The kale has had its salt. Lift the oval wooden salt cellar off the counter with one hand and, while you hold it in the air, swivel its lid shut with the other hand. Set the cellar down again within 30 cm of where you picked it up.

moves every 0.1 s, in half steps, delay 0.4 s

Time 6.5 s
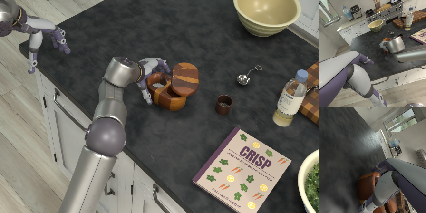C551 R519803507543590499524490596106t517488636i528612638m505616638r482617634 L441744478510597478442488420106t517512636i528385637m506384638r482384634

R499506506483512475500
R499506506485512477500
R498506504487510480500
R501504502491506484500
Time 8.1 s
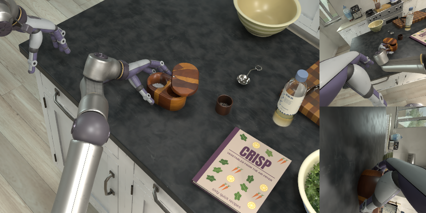C551 R521806506573562471535502594102t517494637i528612638m505613638r483613634 L441744478510597478442488420106t517512636i528385637m505384638r482384634

Rt500502500i500498500m500499500r500496500
Rt500505501i500496501m500498501r500499500 Lt519490502i501492497m500496500r500499500
Lt552458496i503477488m500486497r499491497
Ri500497500m500497500 Lt564425477i504469480m500468491r498481493
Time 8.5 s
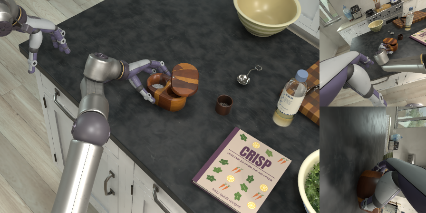C551 R522806506573563472535502594091t517501637i528610638m505607637r483605634 L441744478510597478442488420106t517512636i528385637m505384638r482384634

Rt499505500i500498500 Lt539406455i504467474m500457480r497470485
Lt493414451i503479480m500468481r497468478
Rm500498500 Lt475447468m500483487r498483487
Lt483482490i500499499m500492492r499490490
Lt493498502i499505505m500503503r500497497
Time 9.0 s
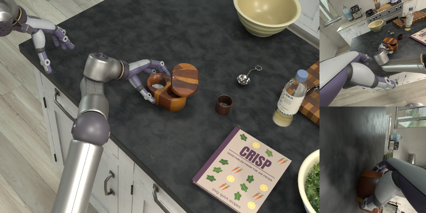C551 R522806506573563472535502594089t517501637i528607638m505606638r483605634 L441744478510597478442488420091t570473631i531363626m505368635r481374631

Lt495509512i498512512m500544526r502523517
Lt487515517i497522519m500607515r508583524
Lt477520515i497522516m500623469r510620484
Lt476515509i498514509m500586444r508598448
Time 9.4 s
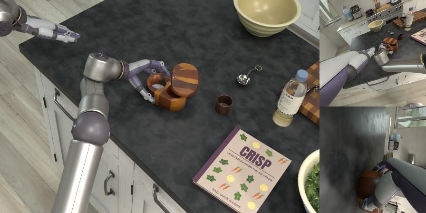C551 R522806506573563472535502594089t517501637i528607638m506606638r483605634 L441744478510597478442488420034t566389583i533342607m505334615r478345612

Lt486509502i499511506m500532460r503547449
Lt495504501i499507504
Lt500503501m500502491r500502490
Rt500508501i500497501m500497500r500498500 Lt500502501m500501492r500501494
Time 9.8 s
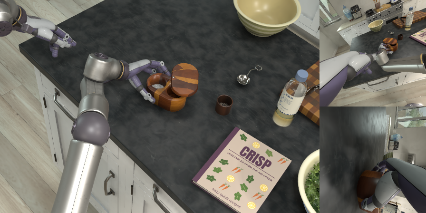C551 R522806506573563472535502594089t517501637i528607638m505606638r483605634 L441744478510597478442488420000t551404601i531364627m505439631r486428633

Rt501519500i499491501m500494500r500497500 Lt500502500i500501500
Rt501530499i499484502m500490500r500495501
Rt501534498i499482502m500488500r500494501 Lt499500499
Rt501534497i499482501 Lt499500500
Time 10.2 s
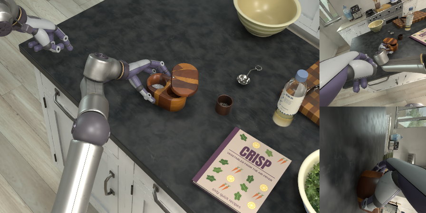C551 R522806506573563472535502594089t517501637i528607638m506606638r483605634 L441744478510597478442488420000t536412604i530375632m505471591r489475582

Ri499482501r500495500
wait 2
R500498500
R500492500
R500484500
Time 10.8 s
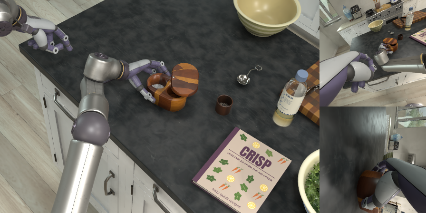C551 R522806506573563472535502594086t517503637i527606638m506605638r483604634 L441744478510597478442488420000t536414604i529376633m506472583r489476577

R500476500
R500472500
R497472500
R497482500
R500492500
hold
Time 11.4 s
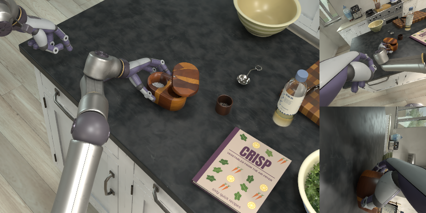C551 R522803506572563472535502594086t518503637i528606638m505605638r483604634 L441744478510597478442488420000t536414604i529376633m506472583r489476577

hold
R497486500500496497500 L501504504499498498500
R495474496500490497500t498534497i499482502r500494501 L500508507496498498500
R488470491499480498500 L500512513494498499500
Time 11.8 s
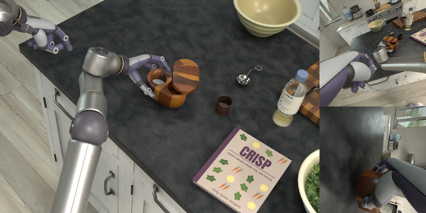C551 R521800506572563472535502594086t518503637i528606638m506605638r483604634 L441744478510597478442488420000t536414604i529376633m505472583r489476577

R483472488499472498500 L501514517494496499500
R479474483499468498500i499481502r500495500 L501518522493496498500
R475476481499466498500 L502524526492496496500
R474480479499466498500 L503526528489494496500
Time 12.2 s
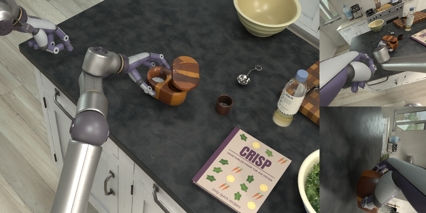C551 R521797506574563475531502595086t518503637i528606638m506605638r483604634 L442744479511597477442487419000t536414604i529376633m506472583r489476577

R471482479499466498500i499482501m500488499 L503524528489492496500
R469482479499466498500 L503526528489492496500
R466482478499466498500 L503526528488494494500
R466486478499466498500 L505526526488494494500
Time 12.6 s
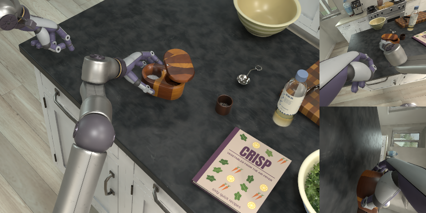C551 R516791503579562495505502600086t518503637i528606639m506606638r483604634 L442749484514595471445483419000t536414604i529376633m506472583r489476577

R463486478499466498500 L507528525489494496500
R459486476500466497500 L508526524489494496500
R456488476502466499500 L509528526489494496500
R451490472500466500500 L510528523489494496500
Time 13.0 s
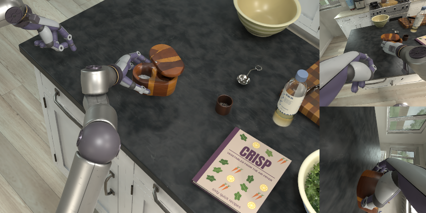C551 R509788499578561515479503598086t518503637i528606638m505605638r483604634 L443755490519591463448477418000t536414604i529376633m506472583r489476577

R447490473499466498500t498534497i499482502 L512526519490494497500
R441492472500466497500i500482502 L514522515493494498500
R439494473502468499500i500482502 L513518510496496498500
R447494477500474500500i500482502 L511512504
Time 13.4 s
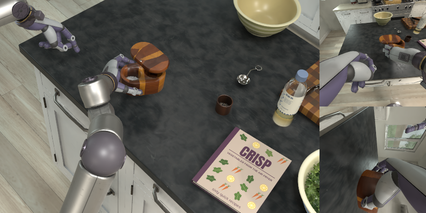C551 R500785495573560533457503590086t518503637i528606638m506605638r483604634 L445760494523587457451473417000t536414604i529376633m506472583r489476577

R461496485500482500500i500482502 L510508503
R478498491500490500500i500482501
Ri500482501
Ri500482501
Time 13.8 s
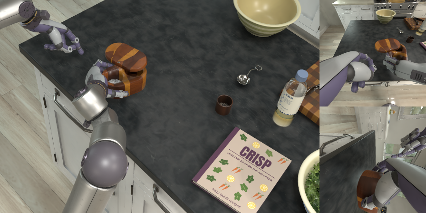C551 R485784489562560552433504575086t517503637i528606638m506606638r483604634 L448765498527584453453469417000t536414604i529376633m506472583r489476577

Rt498533497i500482502
Ri500482502
R500498500502500499500i500482502
Ri500482502 L504502502
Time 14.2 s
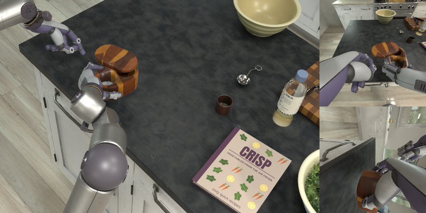C551 R481784487558560555429504570086t517503637i528606638m505606638r483604634 L449766498527584453453469417000t536414604i529376633m506472583r489476577

Ri500482502 L509508506
Ri500482501 L517512509
Ri500482501 L524514512
Ri500482501 L531512514499500498500
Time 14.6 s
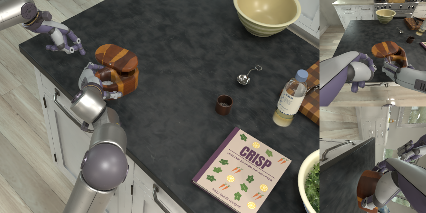C551 R482784487558560555429504570086t517503637i528606638m506606638r483605634 L449766498527584453453469417000t536414604i529376633m505472583r489476577

Ri500482502 L535506516497498500500
Ri500482502 L537500519498496501500
Ri500482502 L544498522498494501500
R498498501i500482502 L551500521497492500500
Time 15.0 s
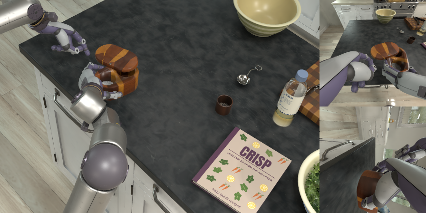C551 R482784487558560555429504570086t517503637i528606638m506605638r483604634 L453769500527584453453469417000t536414604i529376633m506472583r489476577

Ri500482502 L555498513496492501500
Ri500482501 L558498504496492501500
Ri500482501 L559498495496492501500
Ri500482501 L557498486496490501500
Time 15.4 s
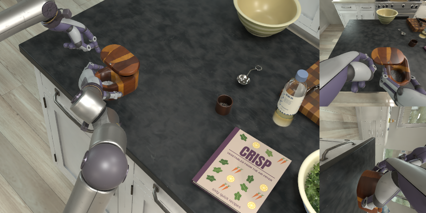C551 R482784487558560555429504570086t517503637i528606638m506605638r483604634 L462769504528583452456467416000t536414604i529376633m506472583r489476577

Ri500482502 L556496478496490501500
Ri500482502 L547496472498492501500
Ri500482502 L539498468498492501500
Ri500482502 L529496468497494500500
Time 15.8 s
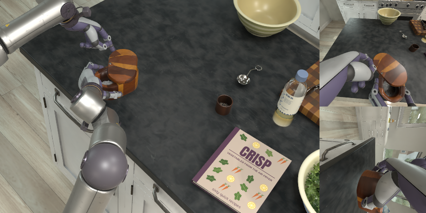C551 R481784488558560555429504570086t517503637i528606638m505605638r483604634 L475768505531582452462464415000t536414604i529376632m505472583r489476577

Ri500482501 L519498473497496500500
Ri500482501 L513498480498496501500
Ri500482501
Rt497534497i500483502r500494501
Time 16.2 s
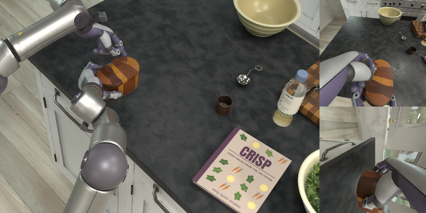C551 R481784488558560555429504570086t517503637i528606639m505605638r483604634 L485768498533581452468462413000t536414604i529376632m506472583r489476577

Ri500483502 Li500503502
Ri500483502 Li500504502
R500504503500500500500i500482501r500495500 L501508502499502498500i499505502
R501518504500504500500i500482501 L504520502499506498500
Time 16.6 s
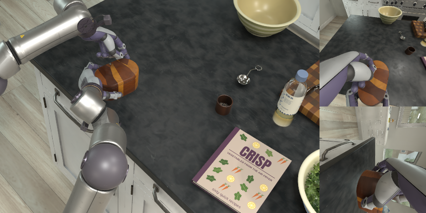C551 R482784488558560555429504570086t518503637i527606638m505605638r483604634 L487767495534581452471461413000t536414604i530373631m506472583r489476577

R503534513500510500500i500483501 L509536508498512501500i499505502
R504548522500516500500t496534497i500483502 L515550516500518503500
R508558527500518500500i500483502 L517558519498520501500i499506503
R508562527498518501500i500483502 L517562519498520501500
R506556521498512501500i500483501r500495501 L514558515498516501500
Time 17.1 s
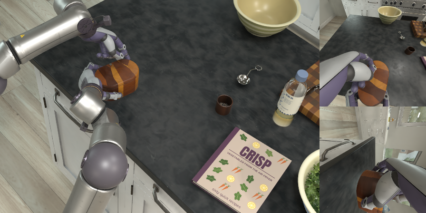C551 R482785488559560554430504572086t518503637i527606638m506605638r483604634 L487769496534581451469461413000t536414604i530374632m505472583r489476577

R504546512500506500500i500483501 L509548508
R501534504i500483501 L502534503i500504502
R500522503i500483502 L501522502
R501512502i500483502r500496500 L500514500i500503501
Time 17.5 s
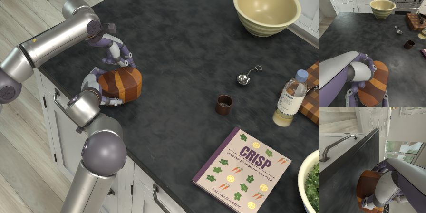C551 R484797492565561545441503580086t518503637i527606639m505605638r483604634 L490781500526581447458460418000t536414604i529375633m506472583r489476577

Ri500483502 L500508500500502500500
Ri500483501 Li500503501
Ri500483501r500495500 Li499505502
Ri500483501 L499500498i499506502
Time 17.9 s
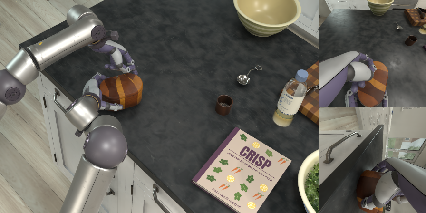C551 R484805494567561543444503582086t518503637i527605638m505605638r483604634 L491788501524581446456459420000t536414604i529375633m505472583r489476577

R500504500t498517500i500492501m500495500r500498500
R497504500t500501500i500500501m500501500r500501500 Li499506502
R497502500t500499500i500501500
Rt500499500i500502500m500502500r500502500 Li499506502
R499500498t500499500i500502500m500502500r500503500 L497490500
R498500497t500499500i500503500m500503500r500504500 L494472499i499506502
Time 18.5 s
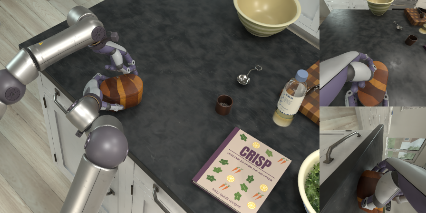C551 R484806494566561544443503582087t517502637i527605638m506605638r483604634 L491789501524581446455460420000t536414604i530375632m505472583r489476577

R492494493t499490499i500504499m500508500r499507500 L484452492i500504502
R480482487t499488498i501505499m500508500r499507500 L470436480i500500501
R465466477t500492499r499506500 L456428468i501495499
R453454465t500497500 L450432460i501495498
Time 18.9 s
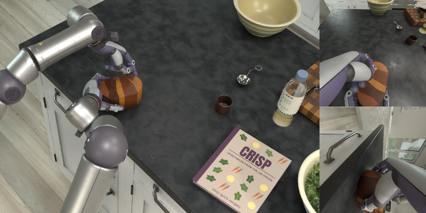C551 R484806494567561544443503582093t518499637i528608639m506607638r483606634 L491789501523581446455460420000t536414604i529378633m506472583r489476577

R448444459i500501500r500502500 L445436454
R452438454 L444440452
R458436452 L444444452
R463434448 L441446449
